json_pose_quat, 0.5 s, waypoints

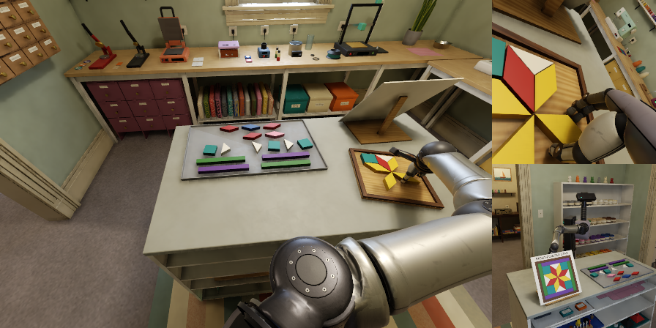R -66 -757 29, 0 0 -100, -24 -97 0, 41, tips 13 13 105, 20 67 105, 6 66 106, -8 34 55. Base. Head -50 47. Camera 99 -64 554, 44 -52 -73, -77 -64 0
{"arm": {"position": [-0.066, -0.757, 0.029], "rotation": [0.002, -0.992, 0.123, -0.002], "gripper": 0.041, "thumb": [0.013, 0.013, 0.105], "index": [0.020, 0.067, 0.105], "middle": [0.006, 0.066, 0.106], "ring": [-0.008, 0.034, 0.055]}, "base": [0.000, 0.000, 0.000], "head": [-0.874, 0.820]}

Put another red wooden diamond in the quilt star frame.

{"arm": {"position": [0.002, -0.738, 0.074], "rotation": [0.000, -0.997, 0.078, 0.000], "gripper": 0.045, "thumb": [0.013, 0.010, 0.105], "middle": [0.006, 0.069, 0.106], "ring": [-0.008, 0.034, 0.056]}, "head": [-0.869, 0.820]}
